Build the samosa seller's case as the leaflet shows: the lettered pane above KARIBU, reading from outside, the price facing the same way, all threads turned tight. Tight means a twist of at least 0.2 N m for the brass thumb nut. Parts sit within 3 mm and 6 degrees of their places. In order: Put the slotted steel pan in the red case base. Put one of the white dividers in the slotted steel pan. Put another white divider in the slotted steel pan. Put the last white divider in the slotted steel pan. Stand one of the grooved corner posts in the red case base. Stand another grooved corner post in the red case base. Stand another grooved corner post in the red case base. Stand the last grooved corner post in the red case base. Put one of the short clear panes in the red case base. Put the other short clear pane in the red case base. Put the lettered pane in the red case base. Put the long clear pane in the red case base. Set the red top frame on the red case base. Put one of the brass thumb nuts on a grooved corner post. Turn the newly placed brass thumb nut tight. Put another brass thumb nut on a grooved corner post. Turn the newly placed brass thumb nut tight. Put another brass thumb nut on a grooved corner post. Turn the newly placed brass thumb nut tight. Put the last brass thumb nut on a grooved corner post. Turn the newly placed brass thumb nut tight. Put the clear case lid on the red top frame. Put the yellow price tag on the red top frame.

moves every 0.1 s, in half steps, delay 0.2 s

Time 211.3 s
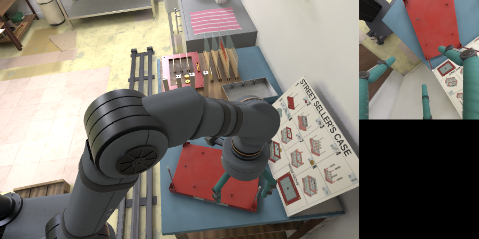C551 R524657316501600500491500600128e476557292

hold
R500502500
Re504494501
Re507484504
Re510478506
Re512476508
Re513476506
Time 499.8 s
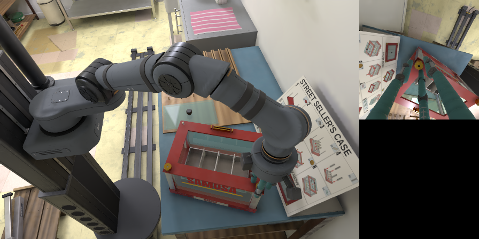C551 R542667318500600500472500404036e492574342

R500500500501382498500
R500500500501380498500
R500500500500380500500
R500500500500382500500
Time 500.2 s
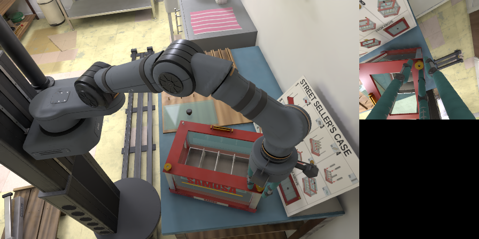C551 R542667318500600500556500417036e492571341

R500500500502382501500
R500500500503382500500
R500500500501380498500
R498500499501380498500
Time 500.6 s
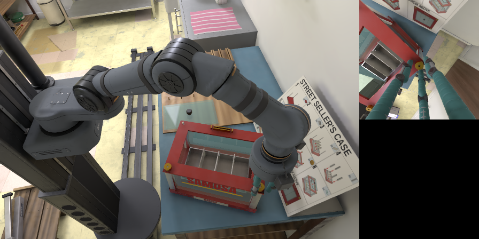C551 R542667318500600500598500480036e492570339

R500498500501380498500
R500500500500382500500
R500500500500382500500
R500500500502382501500
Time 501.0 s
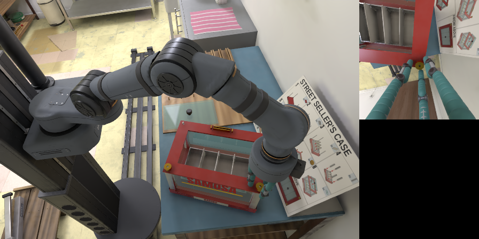C551 R542667318500600500569500572036e492569337

R500500500502380501500
R500500500501380498500
R500500500501382498500
R500500500500382500500
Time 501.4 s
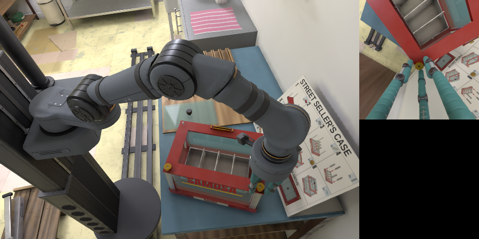C551 R542667318500600500499500600036e491569335

R500500500500380500500
R500500500502380501500
R500500500502380501500
R500500500501380498500
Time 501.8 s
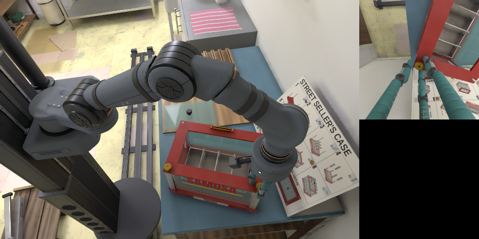C551 R542667318500600500422500563036e491568334

R500500500501382498500
R500500500500390500463
R500500500500430500500
R500502500500474500500
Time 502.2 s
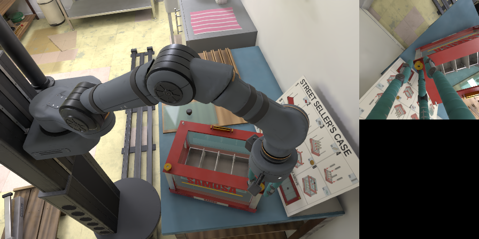C551 R542667318500600500405500470036e490569332

hold
hold
hold
R499500502502508501500
